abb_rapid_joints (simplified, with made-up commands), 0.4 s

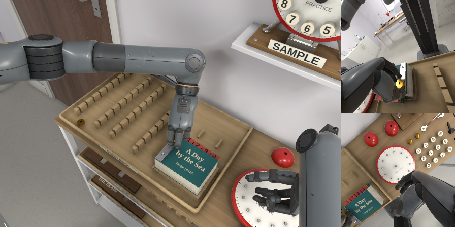R joints 38 74 -36 94 102 -90 95, 534 -314 168, -28 81 -52, 16 -50 -85, 45, tips 17 16 123, 26 78 125, 6 78 124, -13 40 66. L joints 73 13 -62 52 106 -93 -97, 552 -53 101, 0 0 -100, 83 55 0, 29, tips 17 -24 123, 26 -70 124, 6 -69 124, -13 -42 58. Torso joints 639. Base. Camera 193 -340 727, 50 43 -75, 67 -74 2
T_ROB_R: MoveAbsJ [37.8,74.3,-35.8,94.0,102.2,-89.7,95.2], v10, fine, tool0;
T_ROB_R: g_MoveTo 44.9;
T_ROB_R: Set_thumb [16.7,16.3,123.2];
T_ROB_R: Set_index [26.4,77.8,124.7];
T_ROB_R: Set_middle [5.6,77.6,124.3];
T_ROB_R: Set_ring [-13.1,40.4,66.4];
T_ROB_L: MoveAbsJ [73.0,13.3,-61.7,51.8,106.0,-92.9,-96.9], v10, fine, tool0;
T_ROB_L: g_MoveTo 28.7;
T_ROB_L: Set_thumb [17.2,-24.1,123.0];
T_ROB_L: Set_index [25.6,-70.0,124.3];
T_ROB_L: Set_middle [5.6,-68.8,124.0];
T_ROB_L: Set_ring [-13.4,-42.0,58.2];
Set_torso [638.7];
Set_base [0.0,0.0,0.0];

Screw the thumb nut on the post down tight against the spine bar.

T_ROB_R: MoveAbsJ [37.7,74.4,-35.8,94.0,102.3,-89.7,95.1], v10, fine, tool0;
T_ROB_R: g_MoveTo 45.0;
T_ROB_R: Set_thumb [16.8,16.1,123.2];
T_ROB_R: Set_index [26.1,77.9,124.6];
T_ROB_R: Set_middle [5.6,77.7,124.3];
T_ROB_R: Set_ring [-13.2,40.4,66.5];
T_ROB_L: MoveAbsJ [63.4,32.0,-63.6,84.2,96.5,-63.2,-48.1], v400, fine, tool0;
T_ROB_L: g_MoveTo 32.7;
T_ROB_L: Set_thumb [17.4,-22.4,123.0];
T_ROB_L: Set_index [25.8,-71.8,124.3];
T_ROB_L: Set_middle [5.6,-70.8,124.4];
T_ROB_L: Set_ring [-13.2,-40.2,66.0];
Set_base [0.1,0.0,0.0];
